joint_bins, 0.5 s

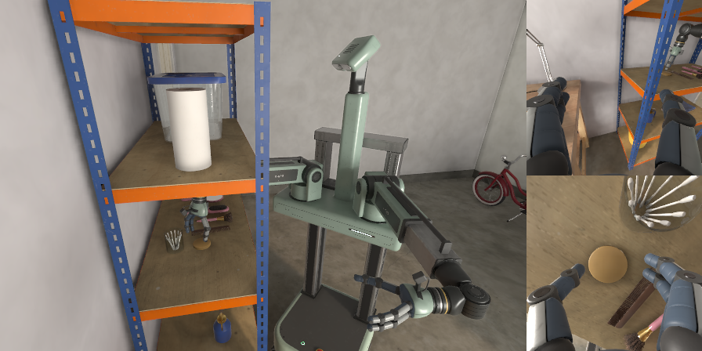R joints 29 97 92 2 -89 67, 530 -423 56, 14 -3 -99, -10 -99 2, 84, tips 0 -51 146, 12 50 147, -12 50 147. L joints 36 86 141 85 -97 -7, 621 283 182, 48 -88 -7, -88 -48 -4, 126, tips 0 75 145, 12 -74 147, -12 -74 147. Torso joints 678. Camera 1206 369 733, -77 -52 -38, -56 83 0

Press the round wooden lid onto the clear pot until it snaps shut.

124 122 135 121 119 131 169 128 128 128 128 128 128 128 128 128 128 128 128 128 128 128 255 128 128 128 128 128 128 128 128 128 128
